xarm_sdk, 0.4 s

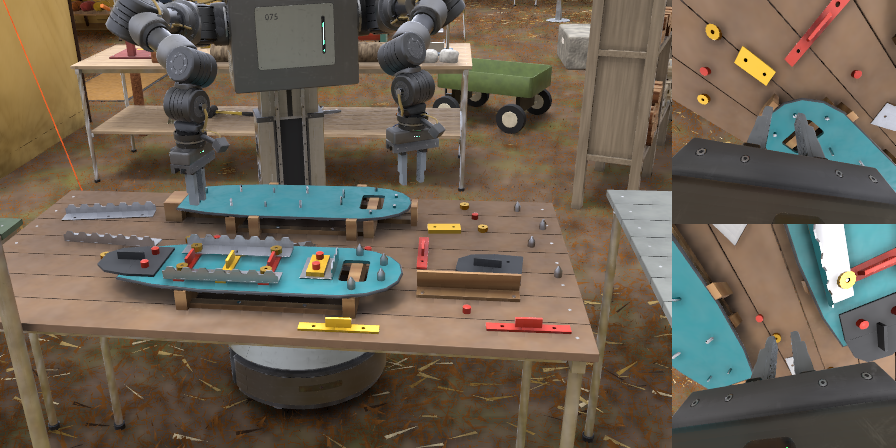R 624 -311 132, 0 0 -100, 86 -52 0, 20. L 641 175 131, 0 0 -100, 15 -99 0, 32. Base. Camera 2171 -307 734, -90 18 -41, 21 98 -3
right.set_servo_cartesian([624.3, -310.6, 131.8, -180.0, 0.0, 59.0])
right.set_gripper_position(157)
left.set_servo_cartesian([641.3, 175.0, 130.6, 179.8, -0.1, 8.5])
left.set_gripper_position(249)
base.move(0.0, 0.0, 0.0)

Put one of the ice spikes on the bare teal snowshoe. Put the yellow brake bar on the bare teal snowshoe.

right.set_servo_cartesian([624.1, -310.7, 132.1, -180.0, 0.0, 58.9])
left.set_servo_cartesian([640.9, 175.7, 130.7, 179.8, -0.1, 8.5])
base.move(28.3, 0.8, 3.7)
